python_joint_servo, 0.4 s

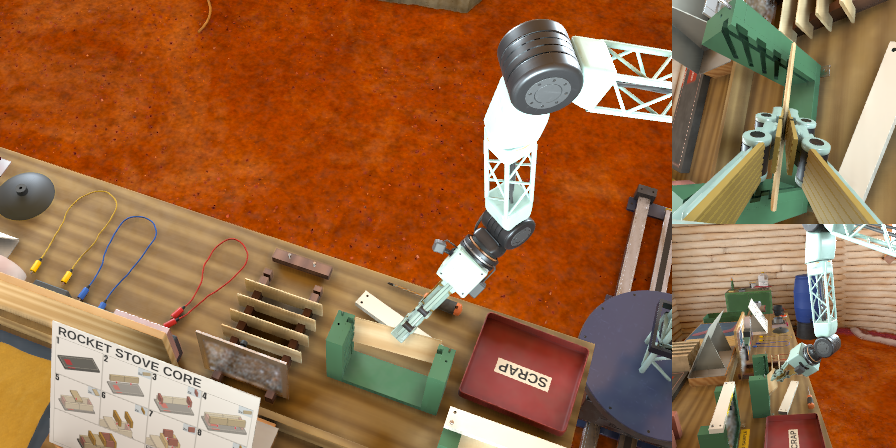R joints -27 67 122 -25 -59 61, 698 486 127, 44 64 -63, 0 -71 -71, 4. Torso joints 334. Base. Camera 539 1312 1822, 20 -51 -84, -93 -36 0
arm.servo_j([-0.480, 1.173, 2.128, -0.437, -1.026, 1.067])
arm.gripper.move(0.004)
torso.move(0.334)
base.move(0.000, 0.000, 0.000)

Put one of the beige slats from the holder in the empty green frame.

arm.servo_j([-0.523, 1.207, 2.107, -0.353, -1.056, 1.046])
arm.gripper.move(0.000)
